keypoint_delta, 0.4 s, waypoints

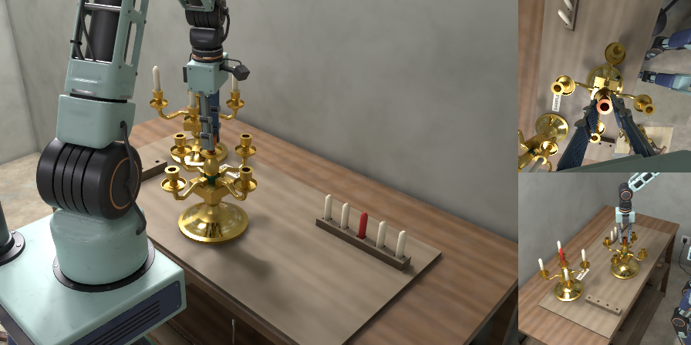R -99 562 1090, 0 100 0, -26 0 -97, 28. Base. Camera 1613, 1 51 86, 100 -1 0

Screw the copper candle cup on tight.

R500499500520501475479501526 B500500500
